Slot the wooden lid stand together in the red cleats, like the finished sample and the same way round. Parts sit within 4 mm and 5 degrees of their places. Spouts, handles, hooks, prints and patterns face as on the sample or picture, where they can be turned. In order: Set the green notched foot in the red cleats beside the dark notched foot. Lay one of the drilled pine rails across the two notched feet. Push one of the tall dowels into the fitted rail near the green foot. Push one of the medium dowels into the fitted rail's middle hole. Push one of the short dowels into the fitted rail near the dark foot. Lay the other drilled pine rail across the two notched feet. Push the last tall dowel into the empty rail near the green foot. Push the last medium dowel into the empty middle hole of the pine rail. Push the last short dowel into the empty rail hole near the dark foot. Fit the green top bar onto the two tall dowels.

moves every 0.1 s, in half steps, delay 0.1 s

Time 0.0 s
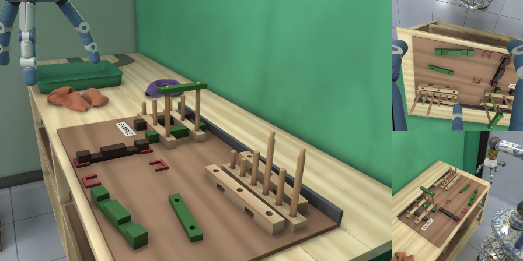C523 R441535385501600500483500599142t500418647i571541647m429541647e364475360

hold
B503498503
B510494511
B519489522
B528484532
B535479540
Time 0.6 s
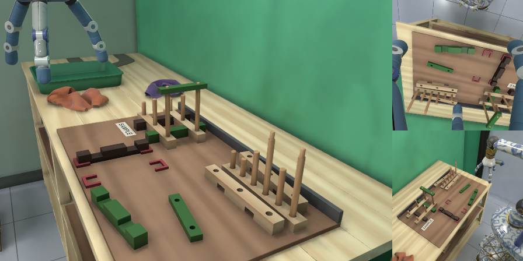C523 R446535387501600500479500598142t500418647i571541647m429541647e368475359

B540477545
B544475549
B544475549
B542477547
B537479542
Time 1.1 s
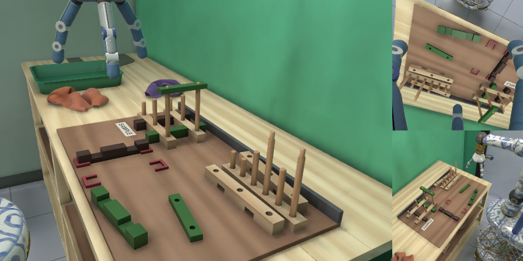C523 R464535396501600500462500592142t500418647i571541647m429541647e392475355

B531482535
B523486526
B514492516
hold
hold
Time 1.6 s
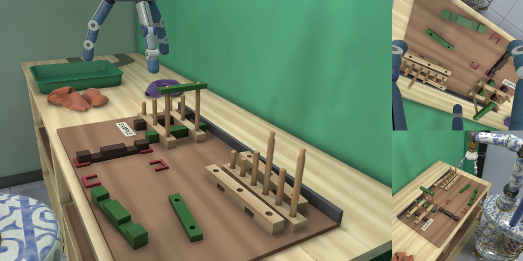C523 R474535403501600500452500588142t500418647i571541647m429541647e408475354

hold
hold
hold
hold
R496520498500514500500t500504500i497498500m503498500
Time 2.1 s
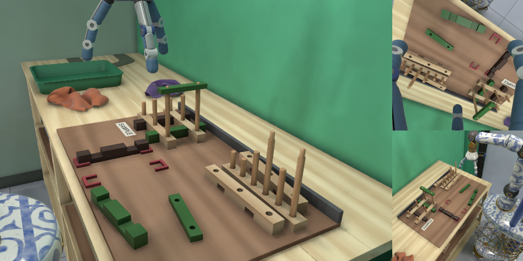C523 R473535403501600500453500588142t500418647i571541647m429541647e408475355

R494542497500526500500t500509500i492495500m508495500
R491550495500532500500t500512500i490494500m510494500
R491552493500534500500t500510500i491495500m509495500
R491554493500536500500t500507500i491495500m509495500
R491556495500536500500t500506500i491495500m509495500
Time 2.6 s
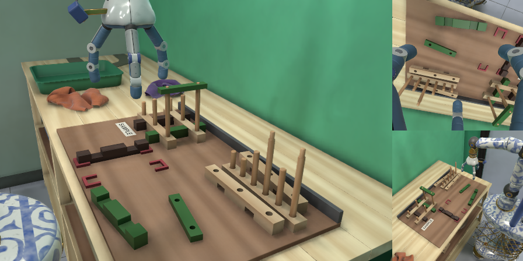C523 R471547402501600500477500597121t500431647i560534647m440534647e407475354

R489554495500536500500t500505500i491495500m509495500
R489554495500536500500t500506500i491495500m509495500
R491554495500536500500t500507500i491495500m509495500
R491554495500536500500t500508500i491495500m510495500
R491554493500536498500t500508500i490494500m510494500
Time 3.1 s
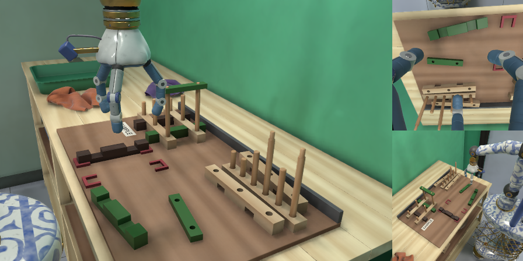C523 R469562401500600500511500599095t500441647i546527647m454527647e407475354

R489556493500536498500t500508500i490494500m510494500
R489554495500534500500t500508500i490494500m510494500
R492554497500534500500t500508500i495497500m505497500
R491554495500536500500t500510500i495497500m505497500
R491554495502536500500t500512500i496498500
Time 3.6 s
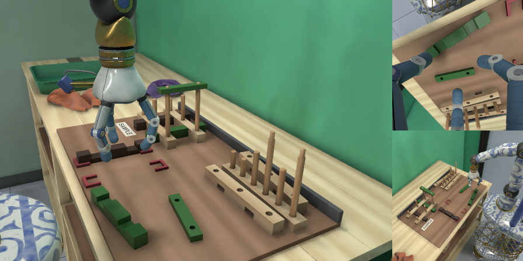C523 R467578400501600499544500590068t500453647i534520647m466520647e410475356

R491556495502536500500t500504499i493496498m507496498
R491556495500536500500t500513496i481489493m519489493
R491556495500536500500t500502499i498499499m502499499
R491556495500534498500t500511498i492495497m508495497
R494552497500526498500t500498502i510506503m490506503
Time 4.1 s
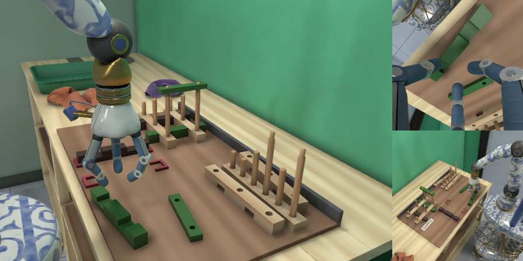C523 R464593398500600500572500570041t500466645i523513644m477513644e416476360

R496544498500516500500
R498524498500508500500
R500506498
hold
hold
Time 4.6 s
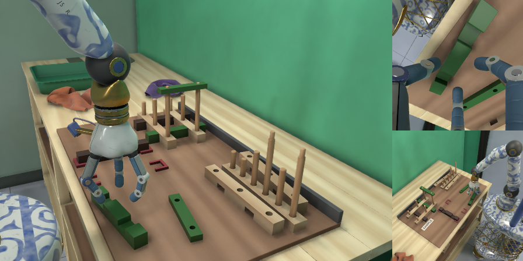C523 R463601398501600499579500561054t500465647i531518646m469518646e422477364

R502514502502500500500
R502532504
R502542504
R500544502
R498538500
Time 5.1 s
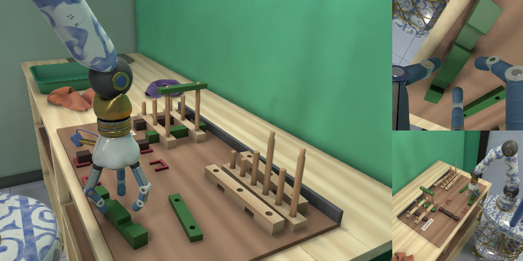C523 R464608399501600500579499561055t500465647i531518646m469518646e427479367

R498530500
R500516500
hold
hold
hold
Rt500506500i496497500m504497500
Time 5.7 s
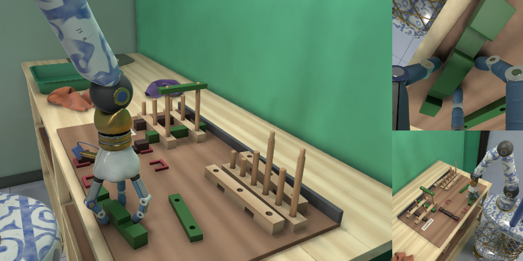C523 R464613399501600500579499561055t500465647i531518646m469518646e432481371

Rt500511500i491495500m509495500
Rt500512500i490494500m510494500
Rt500504500i490494500m510494500
Rt500507497i492495497m508495497
Rt500519490i480487488m520487488
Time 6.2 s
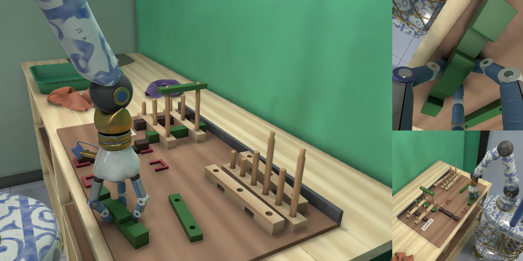C523 R464613399501600500579499561037t500472648i522514647m478514647e432481371

Rt500530483i471481478m529481478
Rt500530483i475480480m525480480
R500490500500498502500t500532484i477480482m522480482
R500476502500496502500i483481485m517481485
R499470510500490500500m516481486
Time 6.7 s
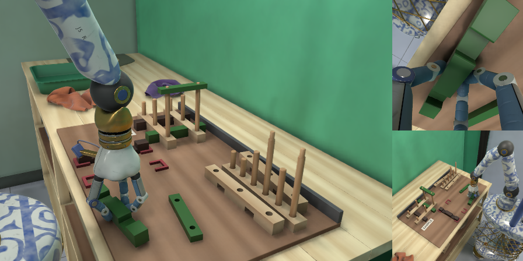C523 R464612399500600500578500562020t500474646i506513640m494513640e431481370

R497470525500478500500t500531483
R494478535500468500500
R495486541500466500500
R495490541498466502500
R495492541498464502500
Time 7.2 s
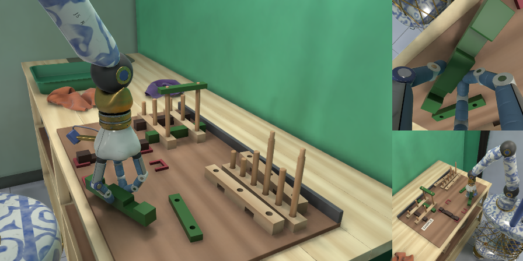C523 R463606407500600500561500579020t500474646i506513640m494513640e428480369

R495494541500464500500
R495494541500466500500
R495494541498466500500
R495496541498464500500
R495496541500464500500
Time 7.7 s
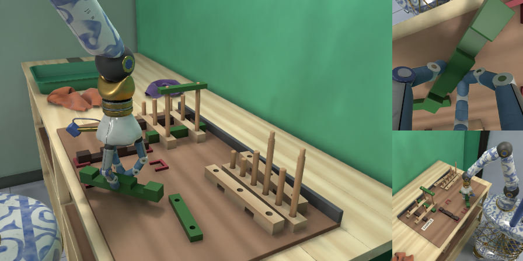C523 R461605418500600498531502595020t500474646i506513640m494513640e430481373

R493496539500466502500
R495496539500466500500
R495498541500466500500
R495500541498466500500
R495500541498464500500
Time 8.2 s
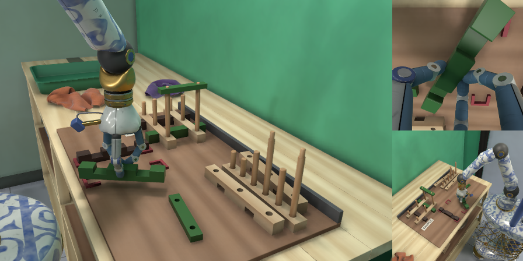C523 R459604429500600497499503600020t500474646i506513640m494513640e433484378

R495500541500466500500
R495500541500466500500
R493504541500466498500
R493508539500466498500
R494512535500470500500
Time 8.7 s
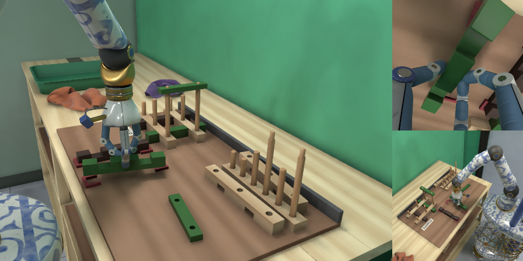C523 R458605440502600496466504594020t500474646i506513640m494513640e437488385

R497520525500476500500
R498520514500486500500
R499510506500494500500
hold
hold
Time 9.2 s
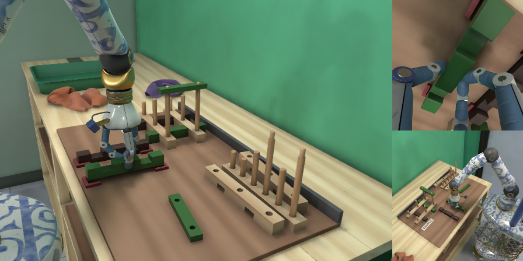C523 R457609445503600496452505588020t500474646i506513640m494513640e440492390

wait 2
R500496498500500498500
R500496496500498498500
R500500498
R500506500
R500508500
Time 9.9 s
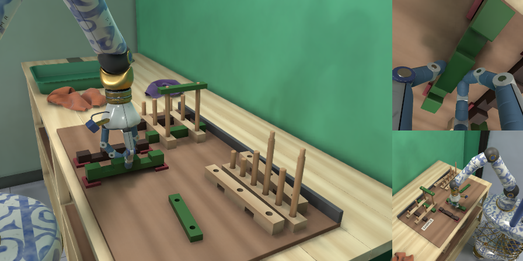C523 R457609445504600496451505587020t500474646i506513640m494513640e439491389

R500508498
R500508498t500531484i485481486m516481485
R500508500
R500506500
R500504500
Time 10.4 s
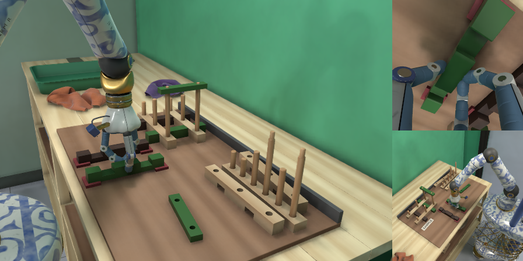C523 R457611445504600496451505587020t500474646i506513640m494513640e440492391

R500502500
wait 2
R500500500t500516494i492491494m509491494
Rt500499500i499500500m501500500
Ri501500500m499500500
Rt500499500i501501500m498501500
Rt500499500i502501500
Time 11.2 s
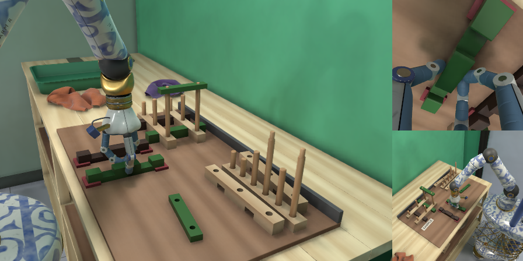C523 R457612445504600496451505587023t500472647i506514641m494514641e440493391

Rt500498500i502501500m498501500
Rt500491499i515505503m486505503
Rt500491500i520504505m479505505
Rt500495500i518503505m482503505
Rt500500501i511501503m488501503
R500498500t500502500i506500501
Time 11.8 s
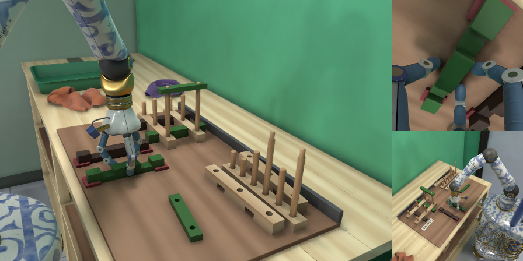C523 R457612445504600496451505587049t500463647i524518645m475518645e440493391

R500492500t500501500
R504482498502502500500
R509470493502508500500
R522464481502518500500m499499501
R537468469502528500500
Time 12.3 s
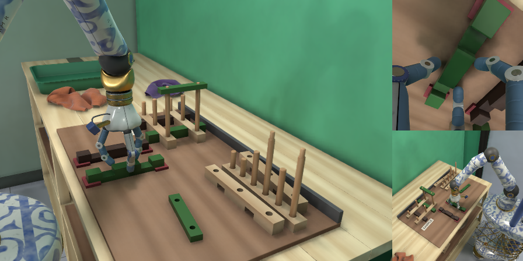C523 R458608444504600497454505588054t500465647i530518646m471518646e439491389

R544476463502534502500
R548484460502536502500
R548488460502536502500
R548490460502534502500
R550492462502534502500
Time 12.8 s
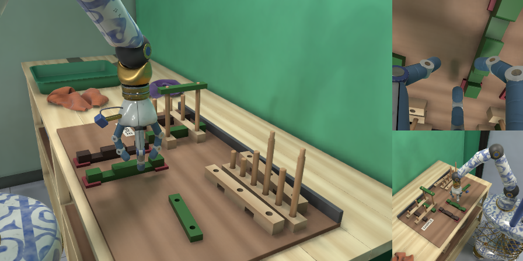C523 R470602434502600498482502598054t500465647i530518646m470517647e439487381

R550492464504536500500
R552492466504536500500
R553492468502534500500
R555492471502534500500
R555492475504536500500
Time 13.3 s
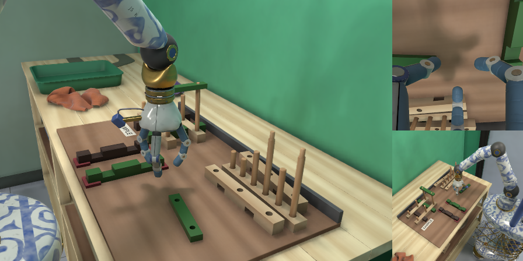C523 R484600425501600501515499599054t500465647i530518646m470517647e442487376

R558492479504536498500
R558492481502534498500
R559490485502534498500
R561492489504536498500
R562492493504536498500
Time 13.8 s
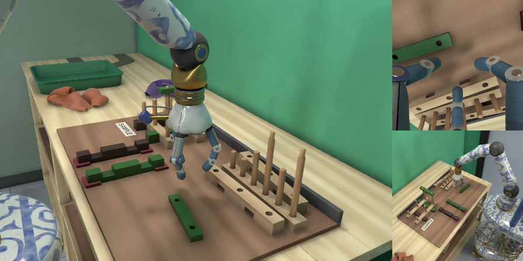C523 R500598419502600503547496588054t500465647i530518646m470517647e447489375

R562492495502536498500
R562494495502534498500
R560496497504534498500
R560500495504536496500
R560506495502534496500
